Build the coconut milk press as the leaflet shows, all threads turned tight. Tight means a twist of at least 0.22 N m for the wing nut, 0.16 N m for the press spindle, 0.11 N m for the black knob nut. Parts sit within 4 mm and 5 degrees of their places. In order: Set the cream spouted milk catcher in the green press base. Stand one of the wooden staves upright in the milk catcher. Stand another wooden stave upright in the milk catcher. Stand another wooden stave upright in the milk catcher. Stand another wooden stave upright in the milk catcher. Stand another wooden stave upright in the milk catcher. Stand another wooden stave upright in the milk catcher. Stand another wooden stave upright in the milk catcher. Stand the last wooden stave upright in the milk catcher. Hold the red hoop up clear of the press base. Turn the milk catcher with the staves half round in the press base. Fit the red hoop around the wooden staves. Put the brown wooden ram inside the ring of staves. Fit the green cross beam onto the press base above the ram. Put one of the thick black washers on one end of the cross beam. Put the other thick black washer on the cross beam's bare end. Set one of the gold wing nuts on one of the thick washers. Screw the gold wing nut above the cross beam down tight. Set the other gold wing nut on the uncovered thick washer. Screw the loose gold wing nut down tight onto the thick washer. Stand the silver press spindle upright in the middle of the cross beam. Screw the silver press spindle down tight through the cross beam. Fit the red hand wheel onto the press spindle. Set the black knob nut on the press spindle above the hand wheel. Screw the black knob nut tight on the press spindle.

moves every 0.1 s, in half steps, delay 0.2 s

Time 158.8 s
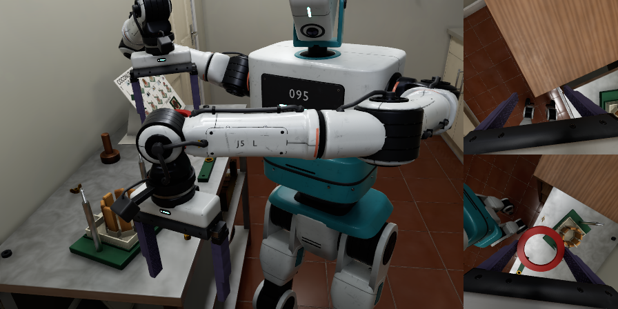C527 R459590462500600500402500482115e432552525 L475621364500600500411500545120e550558368

B500500483
B500500471
L498500504 B500500460
R500500503 B500500450
B500500441
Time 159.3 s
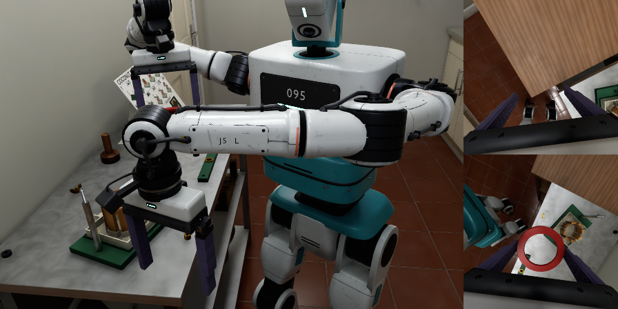C527 R459590470500600500400500491115e436552535 L466621372500600500415500552120e541558369

R500498503 B500500435
L498500501 B500500430
B500500426
B500500425
B500500425
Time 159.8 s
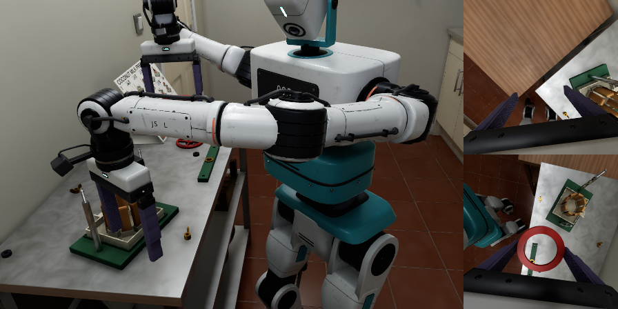C527 R460590493500600500401500514115e450553559 L444621395500600500429500570120e520558374

B500500427
B500500431
B500500437
B500500444
B500500453
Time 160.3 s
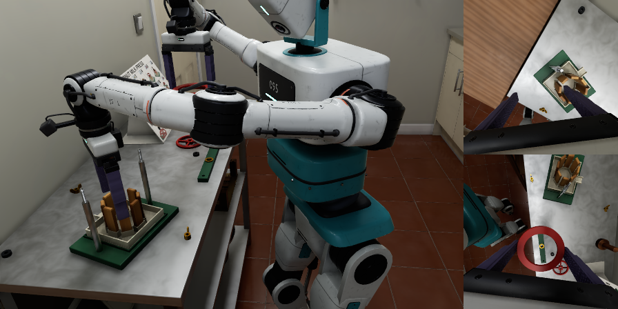C527 R468590520500600500409500541115e478553586 L426621430501600500451500587120e492558389

R499498498 L500500497 B500500463
B500500474
L500500497 B500500485
R500500497 L500500497
hold
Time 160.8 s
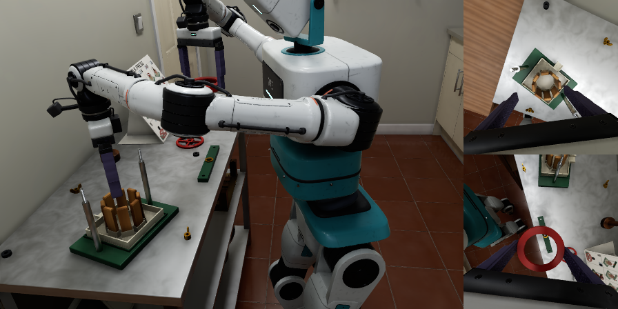C527 R476590533500600500416500554115e497552597 L421621450500600500465500594120e479558401

hold
R500498500
hold
hold
hold
L500508503
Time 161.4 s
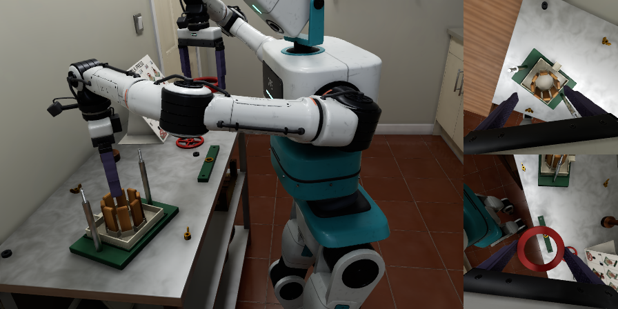C527 R476590532500600500416500554115e498552598 L421621450500600500465500594120e478558402

L499516506500502500500
L499522508
L499524511500502500500
L499526511
L499526511500502500500
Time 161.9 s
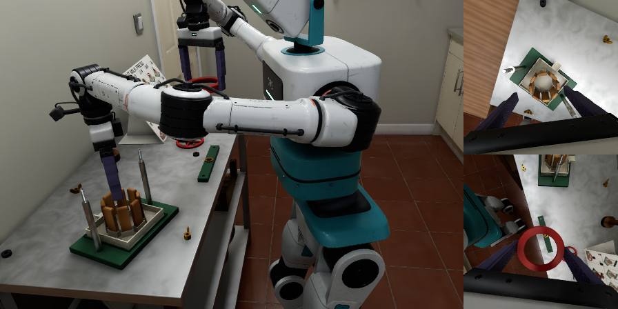C527 R476590532500600500416500554115e498552598 L421625452500600500466500594120e477561403

L499522508
L499518506501502502500
L500512503
hold
hold
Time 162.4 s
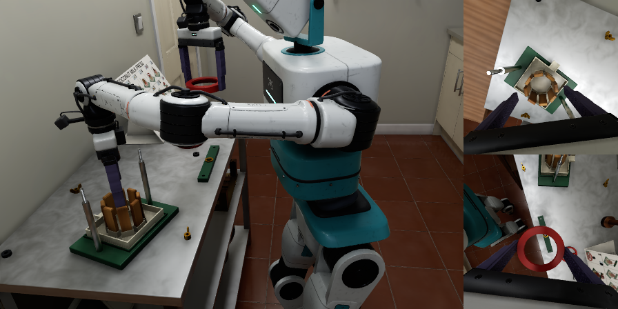C527 R476590532500600500416500554115e498552598 L420631454500600500468500595120e477564404

hold
L500508500
L500518500
L500534500
L500546500
L500554500499500498500
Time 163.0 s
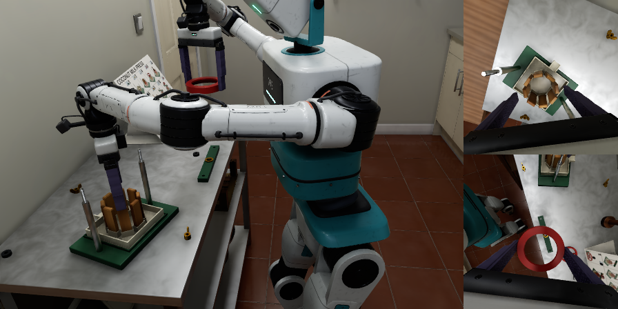C527 R476590532500600500416500554115e498552598 L420635454500600500468500595120e477566403

L502556499e498522504
L500556500
L500552500
L500542500
L500532500
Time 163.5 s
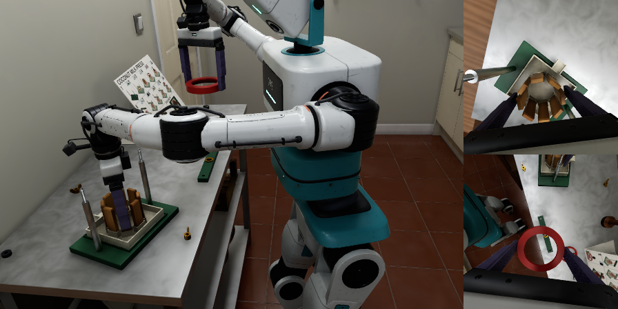C527 R476590532500600500416500554115e498552598 L421649454501600500468501595120e476572404

L500522500
L500514500
hold
hold
L500498500500500500473
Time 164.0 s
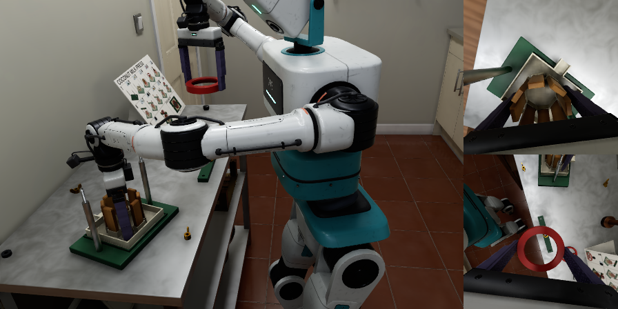C527 R476590532500600500416500554115e498552598 L421656454501600500468500595120e476577405

hold
hold
hold
L500500500
hold
hold
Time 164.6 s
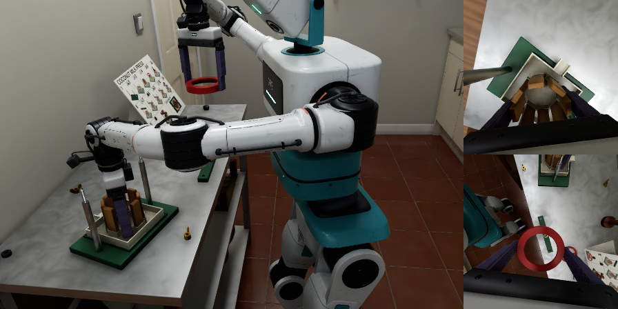C527 R476590532500600500416500554115e498552598 L421656454501600500468500595105e476577405

hold
L500494500
L500484500
L500462500
L500442500
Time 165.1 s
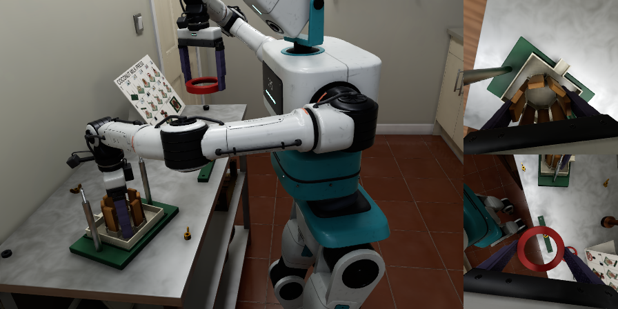C527 R476590532500600500416500554115e498552598 L421655454501600500468501595105e476577405

L500418500e502454499
L500402500e504446499
L500396500500502503500e504444502
L501394502500504500500
L501392502500512500500
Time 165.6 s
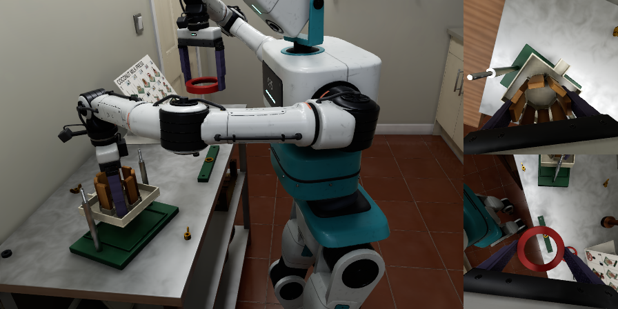C527 R476590532500600500416500554115e498552598 L420636454501600500468500595105e476567404

L500396500500522500500
L500408500500536500500
L500424500500548500500
L500446500500558500500e507476515
L500464500500564500500e506482511
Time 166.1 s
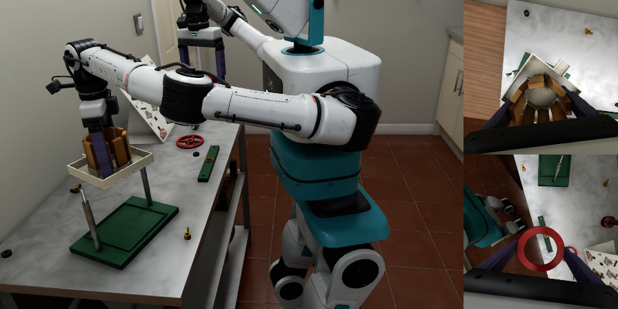C527 R476590532500600500416500554115e498552598 L420607454501600500496500600105e478554409

L500478500500568500500e505492506
L501486502500570500500e502498503
L500492500500570500500e503500500
L500496500500570500500e503500500
L500498500500570500500
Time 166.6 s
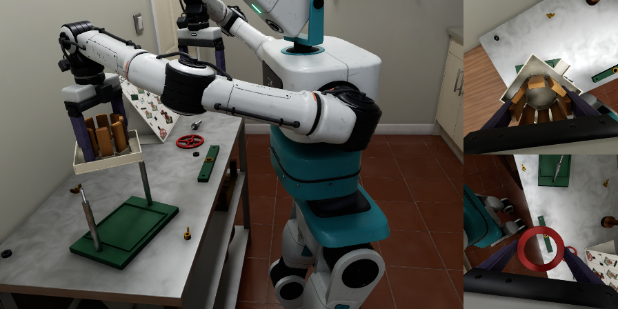C527 R476590532500600500416500554115e498552598 L420602454501600500552500585105e479551410

L500496500500570500500
L501496502501570502500
L502496499501570502500
L502496499500570500500e500498500
L500496500500570500500
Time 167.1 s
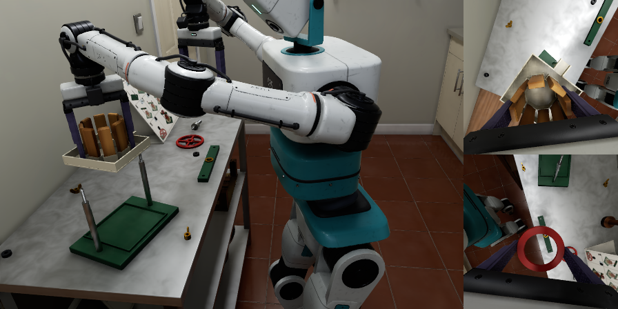C527 R476590532500600500416500554115e498552598 L420602454500600500594500533105e479552410

L501496502500570500500
L503498500500570500500
L500500500500570500500e501500502
L500502500500570500500
L501504502500568500500
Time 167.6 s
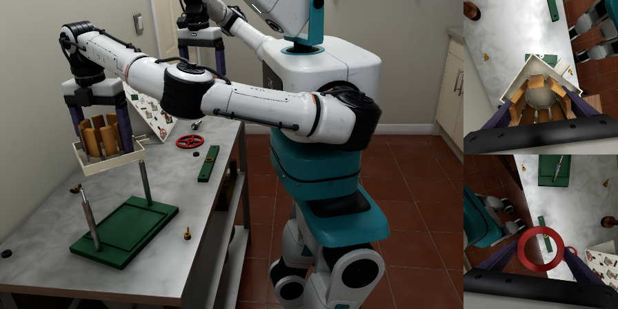C527 R476590532500600500416500554115e498552598 L420602454501600500591500460105e478553410

L500514500500568500500
L500530500501564502500e498514484
L502550499501558502500e495522478
L502572499500546500500e494536479
L500588500500534500500e492544483
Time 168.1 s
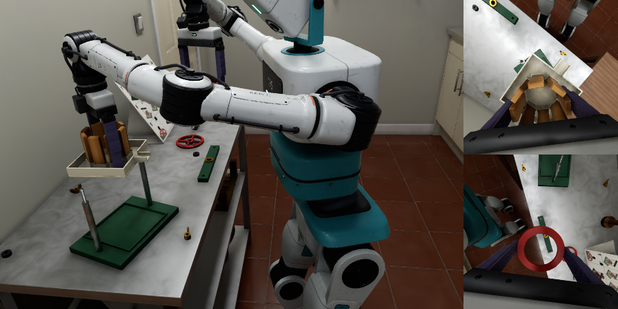C527 R476590532500600500416500554115e498552598 L420610454500600500550500413105e478557407

L501596502500522500500e493550485
L502596499500512500500e496552485
L503592500e497544492
L500584500
L500568500
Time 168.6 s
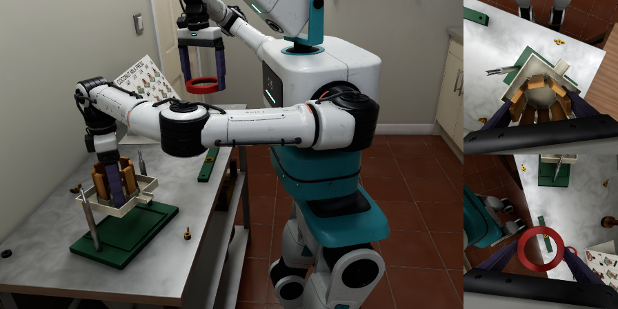C527 R476590532500600500416500554115e498552598 L420637454500600500532500405105e476571403

L500550500
L501532502
L502518499
hold
hold
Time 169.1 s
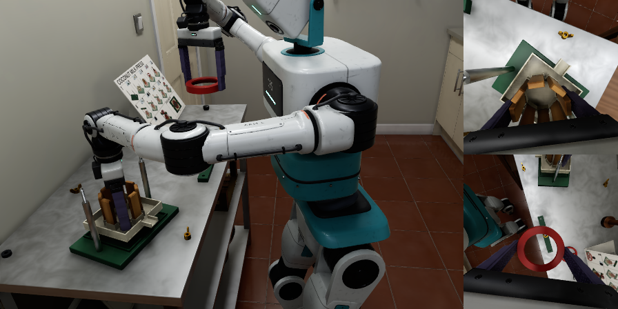C527 R476590532500600500416500554115e498553597 L420651454500600500532500405105e476578403

L501496502
hold
L500496500500502500500
hold
L500498500
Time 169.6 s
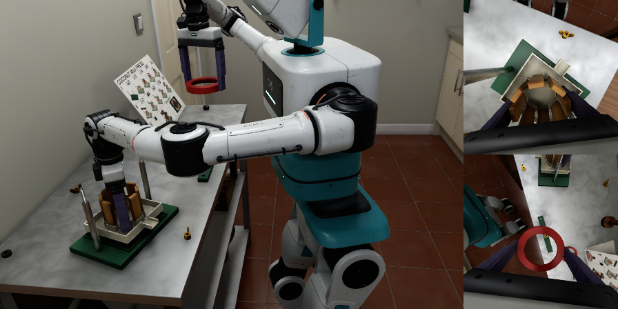C527 R476590532500600500416500554115e498553597 L420651454500600500532500405105e476578403

L501502502498500501500
L501506502
L501508502
L500508500
L502508499
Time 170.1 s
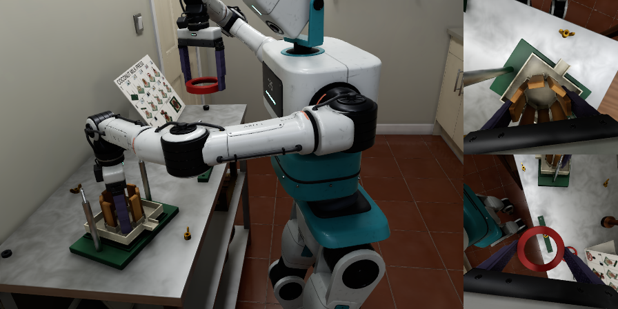C527 R476590532500600500416500554115e498553597 L420653454499600499532500405105e476579404

L502508499
L500508500
L500506500
L500504500
hold
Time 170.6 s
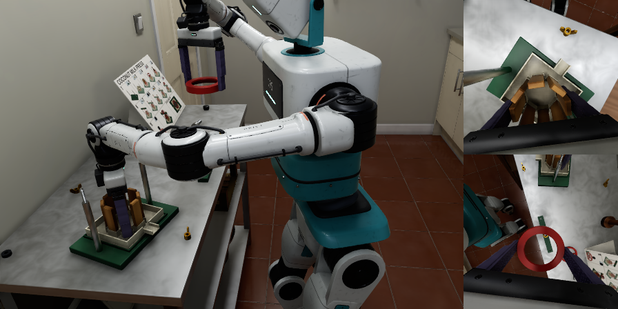C527 R476590532500600500416500554115e498553597 L420656454499600500531500405105e476581404

hold
L500496500500500500500
hold
hold
hold
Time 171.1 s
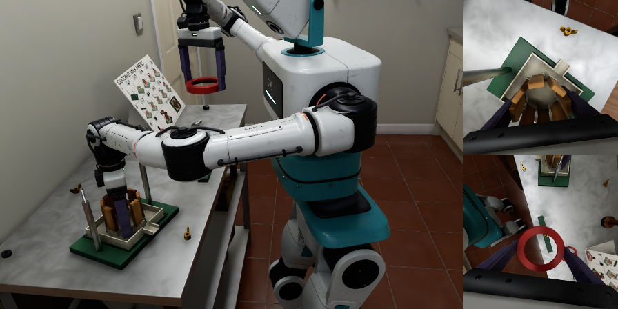C527 R476590532500600500416500554115e498553597 L420656454499600500531500405105e476581404

hold
L500500500500500500514
hold
hold
hold
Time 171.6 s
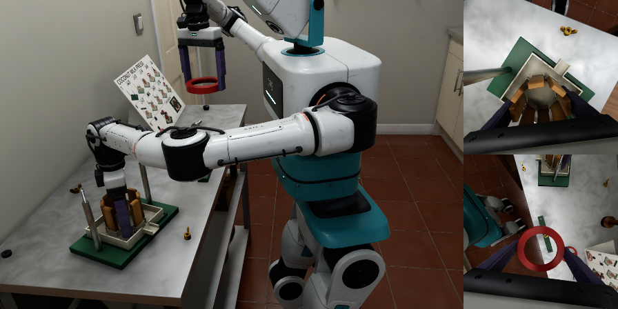C527 R476590532500600500416500554115e498553597 L420656454499600500531500405105e476581404

hold
hold
L500498500
L502496499
R498502494 L502484499
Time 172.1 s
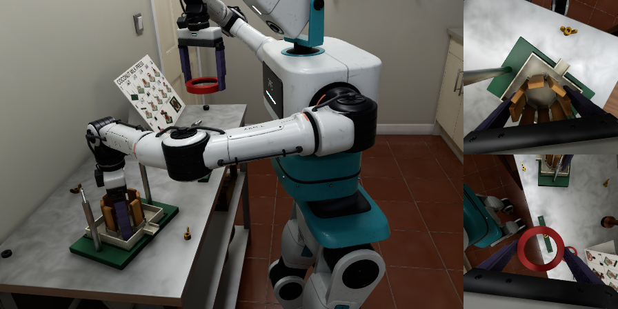C527 R476590532500600500416500554115e498553597 L420656454499600500531500405119e476581404

R494508487498500504500 L502468499498500501500
R487516474496500508500 L500452500
R479522461496498511500 L500436500
R468528447494498512500 L503422498
R455532431493498513500 L508412494500498500500e504452489
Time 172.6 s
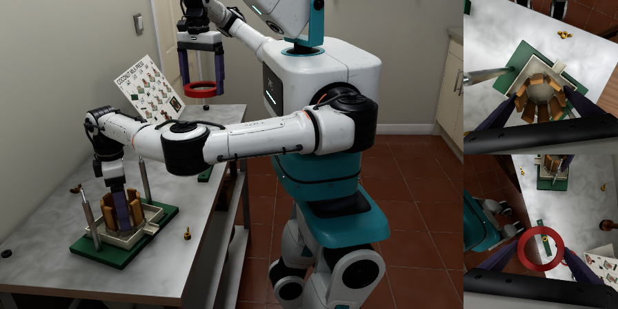C527 R474593528496600498416498554115e497553597 L420647454499600499531500405119e476578403

R445530418493496513500 L517408489500492500500e508446481
R436528410494496512500 L529410482501488502500
R428522404496496511500 L545418469501482502500
R423512403496494508500e442484421 L559428458501476502500
R420506403497494505500e446484413 L574440449501470502491
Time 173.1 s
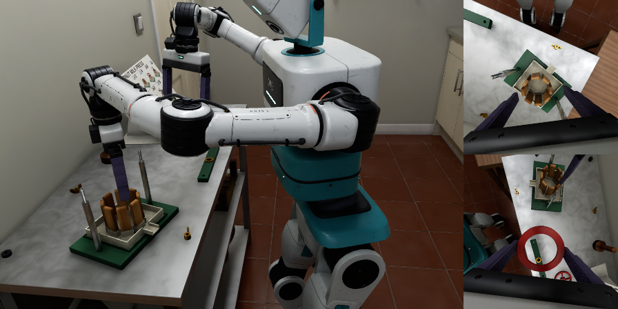C527 R457602504485599493415490551115e481550581 L427621450497600500540501408119e479563394

R417502405498496504500e450490405 L588454440501464502500
R417498405501496502500e453494397 L599464434503460500484
R420498403503494498500e460498386 L603470431503458498500
R428502404503496495500e467502378 L605472429502456496480
R436508410505498491500e476510373 L604474428502456496500
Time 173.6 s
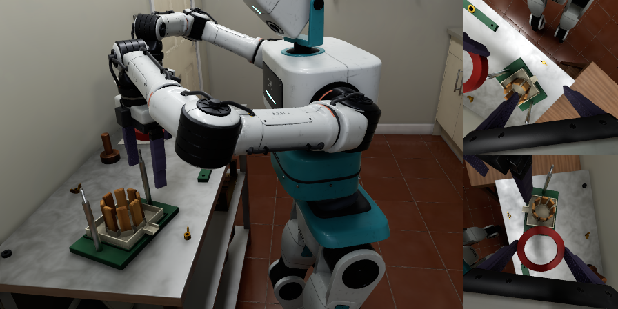C527 R435603478485599493412490546115e467547553 L451608433494600501569505427103e492558370

R446516420506498488500e488514376 L601468427502454496496
R458530431506498488500 L599466426501450494500
R470542447505498491500 L593462431501452494500
R481554464504500492500 L583462437502456493500
R488562479502500493500 L566464445502460493500e568496466
